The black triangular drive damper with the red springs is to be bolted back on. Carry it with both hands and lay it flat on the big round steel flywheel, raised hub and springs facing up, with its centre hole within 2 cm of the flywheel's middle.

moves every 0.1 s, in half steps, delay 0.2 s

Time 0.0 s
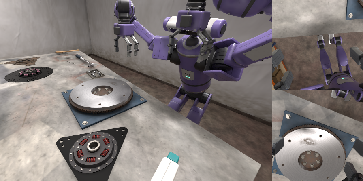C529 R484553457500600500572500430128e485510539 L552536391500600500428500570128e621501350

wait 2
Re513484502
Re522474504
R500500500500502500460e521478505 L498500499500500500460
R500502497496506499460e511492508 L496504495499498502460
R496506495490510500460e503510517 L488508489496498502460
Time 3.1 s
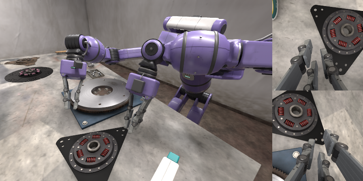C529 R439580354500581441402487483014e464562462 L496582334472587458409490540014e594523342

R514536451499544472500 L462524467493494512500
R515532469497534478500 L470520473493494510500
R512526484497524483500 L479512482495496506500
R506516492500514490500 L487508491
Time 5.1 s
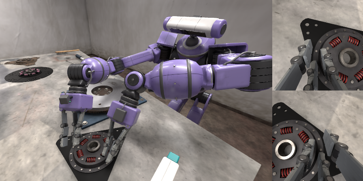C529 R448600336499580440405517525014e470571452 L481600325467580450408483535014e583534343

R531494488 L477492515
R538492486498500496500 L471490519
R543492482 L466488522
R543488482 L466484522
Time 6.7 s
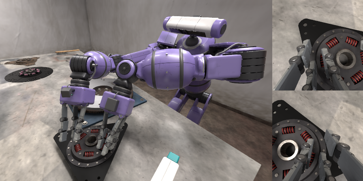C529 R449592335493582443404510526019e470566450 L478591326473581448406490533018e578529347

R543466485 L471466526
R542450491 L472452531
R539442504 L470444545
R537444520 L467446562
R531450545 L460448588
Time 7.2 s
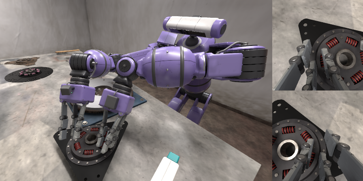C529 R449588336493582443404511526019e469564451 L478587327473581448406490533018e578527347

R527452567492496484500 L459450609
R527462582 L459458624504500515500
R528470587493496485500e478520581 L462468626
R526480586493496485500e482518586 L462476626505500516500
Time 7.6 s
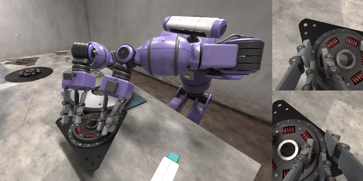C529 R446580354494581442404511526019e463563466 L476580344473581448406490533019e573522352

R524484585493496485500e485510591 L461480623
R522484588493496485500e490504592 L460482625505500516500
R524486589e496506594 L462484626e450484548
R524486589493496485500 L463486624505500516500
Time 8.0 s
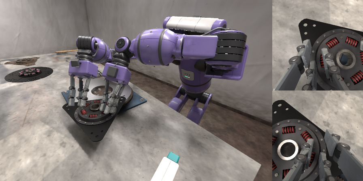C529 R444580373494581442404510524020e459565487 L474579364474581447406490532019e563519359

R524488589 L463484622
R521490590 L464486620505498516500
R521490590495498484500 L464486620
R521490590 L464488620
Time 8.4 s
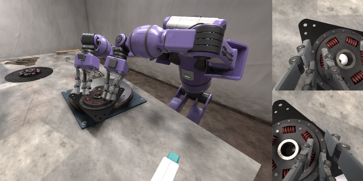C529 R441580398495581442403510522020e460563510 L470579389475581447405490531019e552517371

R520494587495498484500 L465490616
R521500575 L467496602504498518500
R523506559e529484566 L469506586
R528512536496498485500e521496543 L471512560
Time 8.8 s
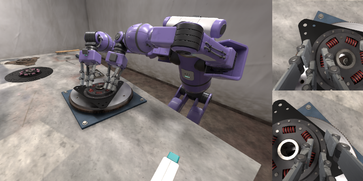C529 R439581417496581442403511521020e467555532 L468580409475581447405490530019e543518385

R531514515e512506524 L473512540
R530508500e506510512 L473508523
R535512493495502484500e502518504 L477510515
R533502492 L476498512
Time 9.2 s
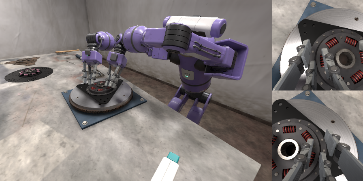C529 R438586426497581442402510519020e470555538 L467585418475581446405490530019e539520390

R535502493 L478494513
hold
L476492512
hold
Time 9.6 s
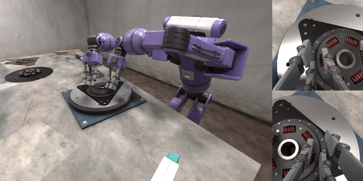C529 R438587427496581442402510520020e471555539 L467587418475580446405490530019e539521390

hold
R523500492 L484494511
R511500496 L492494507
R497498498 L503496502
R486494502 L514496501
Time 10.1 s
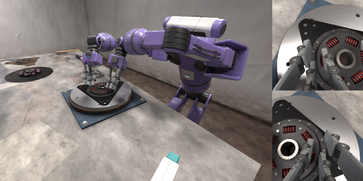C529 R437587427499581441403513520017e470556539 L468587418472580447405487530016e539521389

R478482509 L524484501504498505500
R474468515500500500540 L532470501501498498540
R474454518500500500540 L532454504500500500540
R472446521500500500540 L535446506500500500540
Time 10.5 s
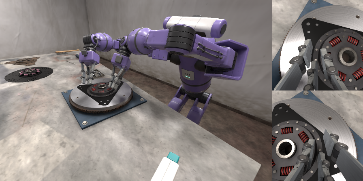C529 R433583429502580440404517520015e470556538 L472583418469580448406483529014e542518385

R468438526500500500540 L541438505500500500540
R464430528500500500540 L544430508500500500540
R467432528500500500540 L541432508501498498540
R472442524500500500540 L537442507500498497540
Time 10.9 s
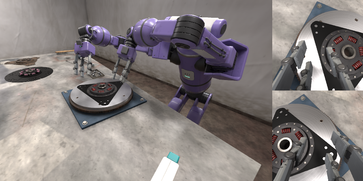C529 R426570434503580440404518520069e469550536 L481570420468580448406482530054e548510383

R480458517500502500540 L525458506498500499540
R487474511502502501524 L515472503500500500540
R495488504502500501500 L506486502500500500535
hold
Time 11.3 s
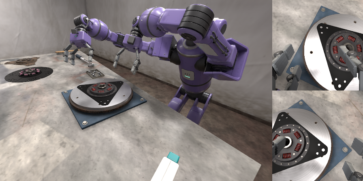C529 R422560438502580440404518520128e469546534 L487560421469580448406482529113e551504382

hold
hold
hold
hold
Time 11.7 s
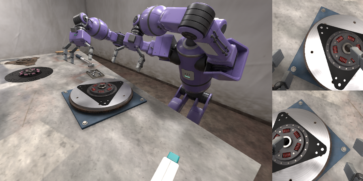C529 R421560438502580440404517520128e468546534 L487559421469580448406482529128e552504382

hold
hold
hold
hold
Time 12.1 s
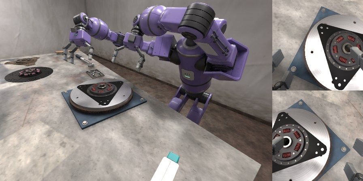C529 R421560438502580440404517520128e468546534 L487560421469580448406483529128e552504382

hold
hold
hold
hold
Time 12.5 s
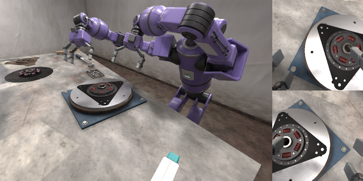C529 R421560438502580440404517520128e468546534 L487560421469580448406482529128e552504382

done
